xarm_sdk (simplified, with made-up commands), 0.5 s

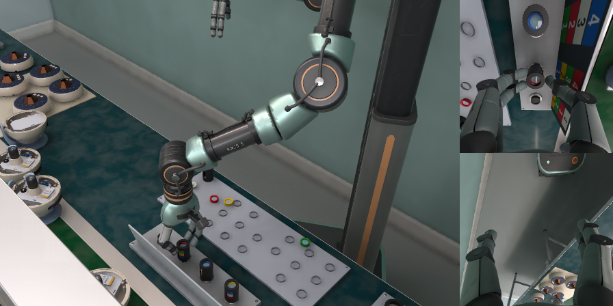R 432 -237 266, 0 0 -100, 0 100 0, 126, tips 0 -75 146, 12 74 147, -12 74 147. L 337 518 56, 0 0 -100, 56 83 0, 28, tips 0 23 145, 12 -22 147, -12 -22 146. Base. Camera 61 1229 893, 18 -77 -61, -97 -23 1
right.set_servo_cartesian([432.4, -236.8, 265.7, -179.9, -0.1, -180.0])
right.set_gripper_position(850)
right.move_thumb(0.0, -74.9, 145.6)
right.move_index(11.5, 73.6, 146.7)
right.move_middle(-11.5, 73.6, 146.7)
left.set_servo_cartesian([336.5, 518.1, 55.5, -179.9, 0.3, 145.7])
left.set_gripper_position(191)
left.move_thumb(0.0, 23.3, 145.2)
left.move_index(11.5, -22.1, 146.5)
left.move_middle(-11.5, -22.4, 146.3)
base.move(0.0, 0.0, 0.0)

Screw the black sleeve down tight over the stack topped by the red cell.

right.set_servo_cartesian([432.6, -236.8, 265.6, -179.9, 0.0, -180.0])
left.set_servo_cartesian([334.6, 517.4, 56.1, -180.2, 0.0, 211.8])
left.set_gripper_position(226)
left.move_thumb(0.0, 25.3, 145.2)
left.move_index(11.5, -24.3, 146.5)
left.move_middle(-11.5, -24.7, 146.4)
